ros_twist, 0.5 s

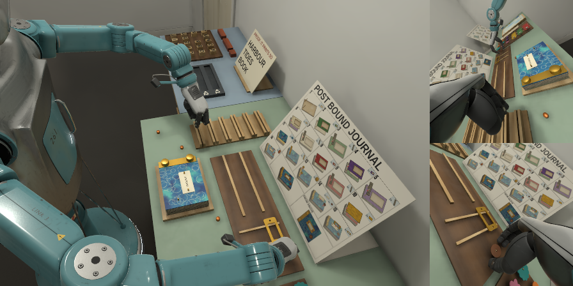R 643 -428 30, 0 0 -100, 94 34 0, 38, tips 15 20 124, 21 73 125, 4 73 126. L 543 32 106, 0 0 -100, -47 88 0, 0, tips 21 -44 80, 18 -48 125, 6 -44 75. Base. Camera 425 -648 781, 17 65 -74, 97 -25 1

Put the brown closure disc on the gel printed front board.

right_twist: {linear: {x: 0.000, y: 0.000, z: -0.006}, angular: {x: 0.00, y: 0.00, z: 0.00}}
right_gripper: {position: 0.029}
right_thumb: {thumb_x: 0.000, thumb_y: 0.011, thumb_z: 0.000}
right_index: {index_x: -0.001, index_y: -0.007, index_z: 0.000}
right_middle: {middle_x: 0.000, middle_y: -0.012, middle_z: 0.001}
left_twist: {linear: {x: 0.000, y: 0.000, z: 0.000}, angular: {x: 0.00, y: 0.00, z: 0.00}}
left_gripper: {position: 0.000}
left_thumb: {thumb_x: 0.000, thumb_y: 0.000, thumb_z: 0.000}
left_index: {index_x: 0.000, index_y: 0.000, index_z: 0.000}
left_middle: {middle_x: 0.000, middle_y: 0.000, middle_z: 0.000}
cmd_vel: {linear: {x: 0.000, y: 0.000}, angular: {z: 0.000}}
